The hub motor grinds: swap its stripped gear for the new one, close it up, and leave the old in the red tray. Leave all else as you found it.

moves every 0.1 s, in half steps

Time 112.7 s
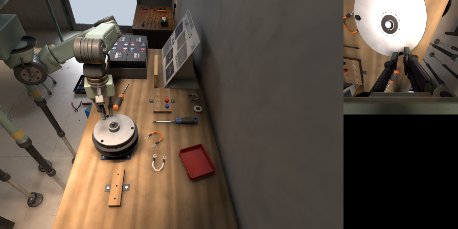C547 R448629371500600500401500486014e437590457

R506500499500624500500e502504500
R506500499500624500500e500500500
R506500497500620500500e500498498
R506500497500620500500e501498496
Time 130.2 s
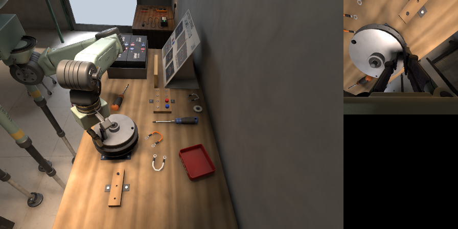C547 R449629343500600500425500434014e445590430

R505500503500622500500e499500504
R506500501500622500500e500502502
R506500499500618500500e500500500
R506500499500620500500e502504498
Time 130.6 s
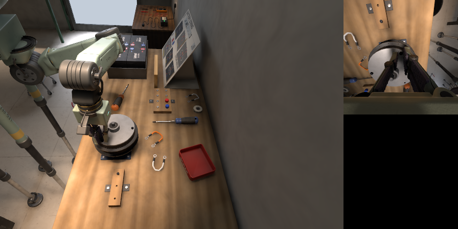C547 R450629343500600500402500518014e445590430

R506500499500620500500e500500500
R506500497500622500500
R505500495500622500500e499494494
R503502493500624500500e499496496
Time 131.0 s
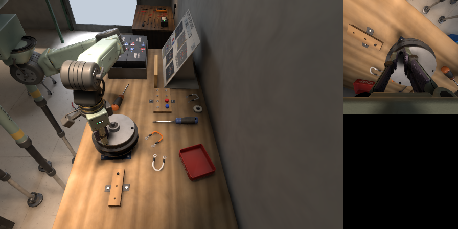C547 R451629342500600500453500588014e445591429

R503500493500620500500e501504496
R501500494500620500500e501500494
R499500494500622500500
R497500494500620500500e499494494
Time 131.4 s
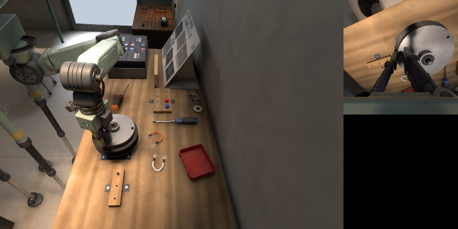C547 R451629341500600500539500592014e446591428

R497502494500620500500e499496496
R495500495500620500500
R495500495500614500500
R498500498500570500500
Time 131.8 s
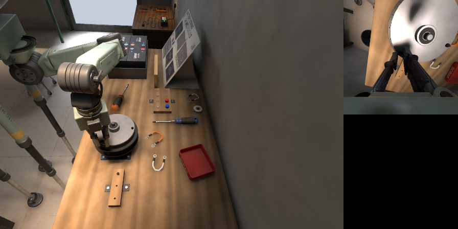C547 R450629340500600500594500533014e447593427

R498500500500526500500
hold
R500500500
R502500500500490500493
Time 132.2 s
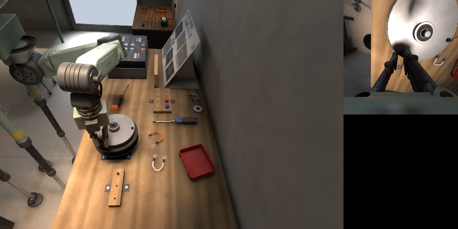C547 R450629340500600500596500529014e447594426

R502500502500450500500
R505500503500406500500
R505500505500384500500
R505500505500378500500
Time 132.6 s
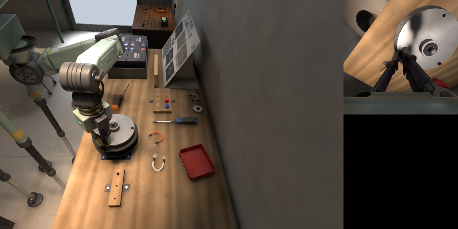C547 R451629340500600500556500583008e445590428

R503500506500380500497
R501500506500378500500
R499500506500378500500
R499500506500380500500e491480504
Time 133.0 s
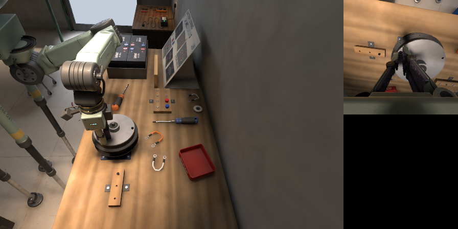C547 R451629342500600500470500596008e442583431

R497500505500378500500
R497500505500378500500e498498502
R496500503500380500500e500500502
R496500501500380500500e502506502
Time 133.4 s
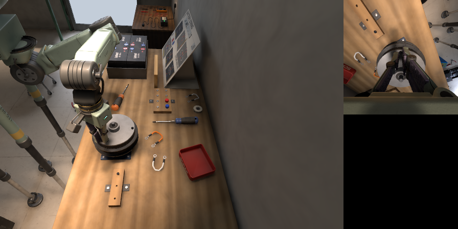C547 R450629343500600500407500536008e442581432

R494500499500378500500e500500500
R496500499500380500500e502504500
R495500497500378500500e498496500
R497500494500378500500e502502498
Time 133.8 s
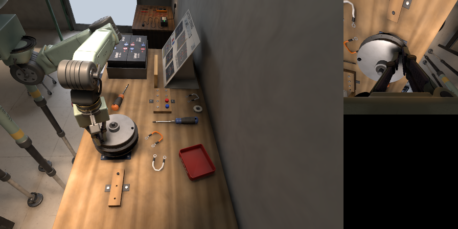C547 R449629343500600500413500450008e442581432

R497500494500376498500e501502496
R499500494500380498500e501502496
R501500494500380498500e501500496
R501500494500380500500e501500496
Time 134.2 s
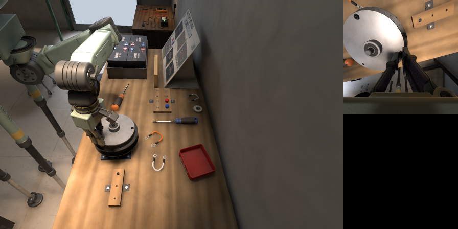C547 R448629342500600501484500401008e442582431

R503500493500378498500e499498496
R505500493500378498500e499498496
R505500495500380498500e503508495
R507500495500380500500e501502496
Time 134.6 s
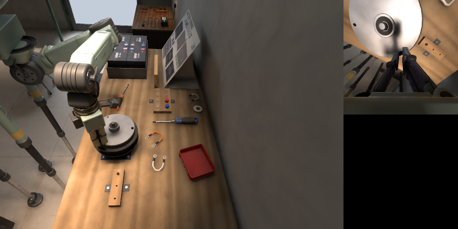C547 R448629340500600500567500426008e442582429

R508500497500380500500e492480499
R508500499500386498500e484466501
R506500499500428498500
hold
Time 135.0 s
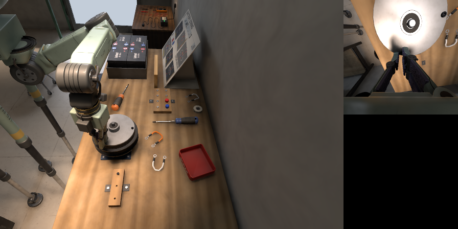C547 R449629340500600500598500482008e440577429

hold
hold
R498500502500550500506
R496500503500600500500
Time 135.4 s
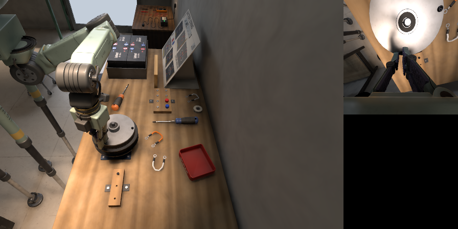C547 R449629340500600500591500459010e440578429

R497500505500620500500
R495500505500620500500e518542499
R495500505500624500500
R499502506500620500500
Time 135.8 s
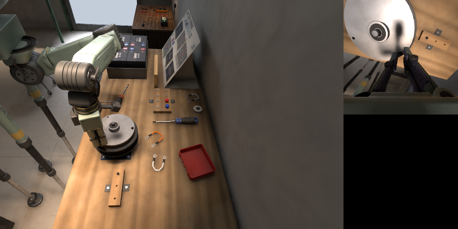C547 R448629341500600500525500403014e444587429

R501502506500622500500
R501500506500620500500e503508504
R501500506500622498500
R503500506500620498500e497492507
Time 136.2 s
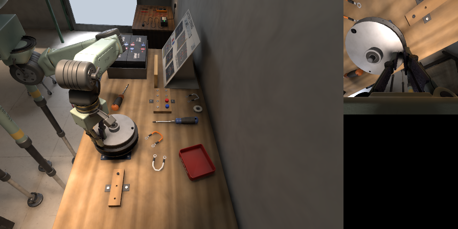C547 R448629342500600500440500420014e445591430

R505500505500620500500
R507500503500620500500e498496502
R506502501500622500500e500500500
R506500501502620500500e498496500
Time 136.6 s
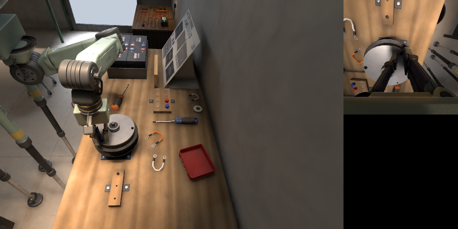C547 R450629343500600500400500496014e445590430

R506500499500622500500e500500498
R506500497500620500500e501504496
R506500497500620500500e499496496
R503500495500620500500
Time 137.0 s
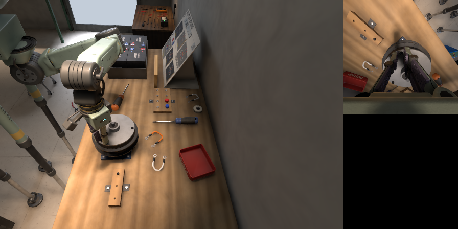C547 R451629342500600500434500576014e445590430

R503500495500620500500e499496496
R503500493500620500500
R501500494500620500500e499494494
R499500494500624500500e499494494
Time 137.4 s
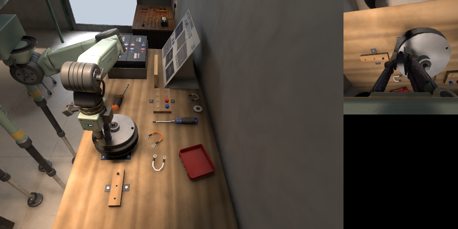C547 R451629341500600500517500599014e445590429

R497498494500624500500
R497500494500622500500e501502496
R497502494500620500500
R495500497500612500500
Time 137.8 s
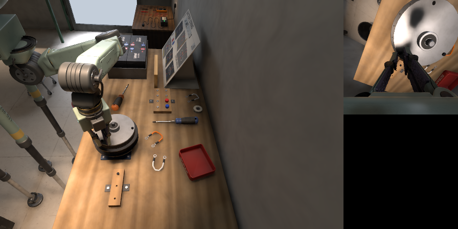C547 R450629340500600500587500549014e446591427

R495500497500572500500
R500500500500526500500
hold
hold
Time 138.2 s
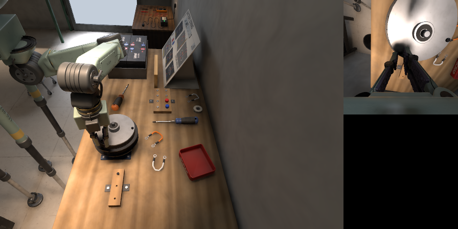C547 R450629340500600500596500529014e447594426

R502500502500450500493e493480507
R503500504500400500500
R505500505500382500500
R505500505500380500500
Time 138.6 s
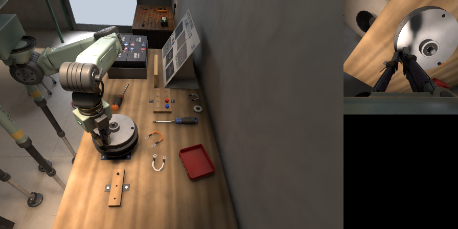C547 R451629341500600500556500583008e445588428

R503500506500378500500
R503500506500378500497
R501500506500380500500e491480508
R499500506502380500500e494488503
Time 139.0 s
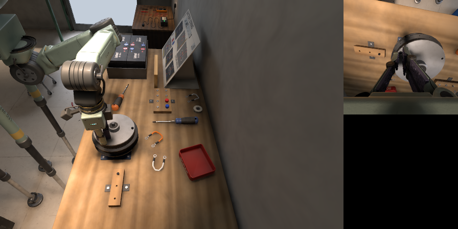C547 R451629342500600500469500595008e442582431

R499500504502382500500e499498504
R497500505500380500500e497496505
R496500503500378498500e499502506
R496500503500378500500e497496505
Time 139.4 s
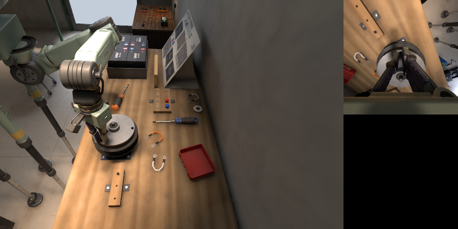C547 R450629343500600500407500537008e442582432

R496500501500378500500e500500502
R496500499500378500500e498496500
R495500497500378498500e504506497
R495500497500380498500e504506497
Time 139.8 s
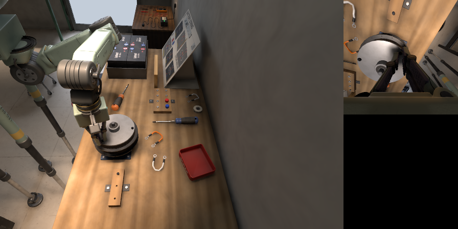C547 R449629343500600500413500450008e442581432

R497500494500376500500e503504495
R497500494500380500500e499496496
R499500494500378500500e501502496
R501500494500380498500e499498496
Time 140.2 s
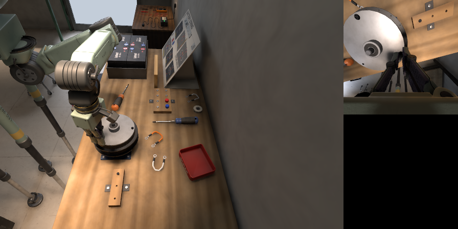C547 R448629342500600500484500401008e442582431

R501500494500378498500e501500494
R503500493500376500500e503504493
R505500495500378500500e501502494
R505500495500382500500
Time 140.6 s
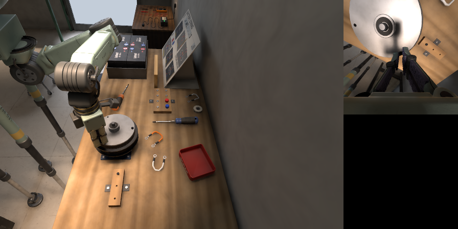C547 R448629340500600500568500426008e442582429

R506500497500378498500e488472500
R506500497500388498500e498492498
R504500499500428500500
R502500500500472500500
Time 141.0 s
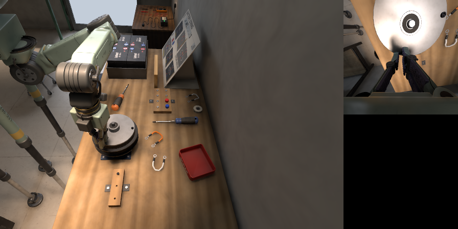C547 R449629340500600500598500482008e441579429

hold
hold
R498500500500552500506
R496500503500600500500e516538499
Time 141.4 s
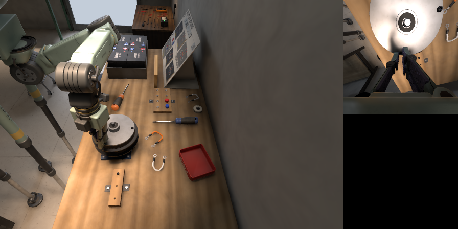C547 R449629340500600500591500459010e441580429

R497500505500620500500
R495502505500622500500
R497500505500620500500
R499500504500618500500
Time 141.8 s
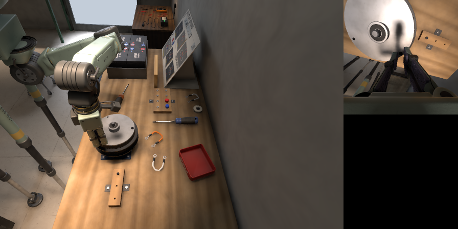C547 R448629341500600500526500403014e445588429

R499500506500620500500e503508504
R499500506500622500500
R501500508500620500500e499498506
R505502505500620500500e501502504
